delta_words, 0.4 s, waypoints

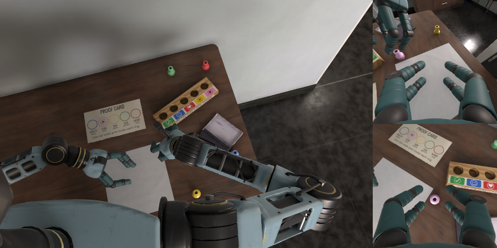R -135 926 295, -42 82 38, 67 0 74, 42, tips 19 -30 131, 19 29 131, -19 29 131, -19 -28 131. L -250 919 191, 75 64 -17, -22 0 -98, 35, tips 18 26 131, 19 -26 131, -19 -26 131, -19 25 131. Base. Camera 998, -7 93 35, 100 7 0

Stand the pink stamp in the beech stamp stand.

R left 7 down 28 away 6 close 13t500506500i500492500m500493500r500506499 L open 1t500500499i500500500m500500500r500500500 B500500500
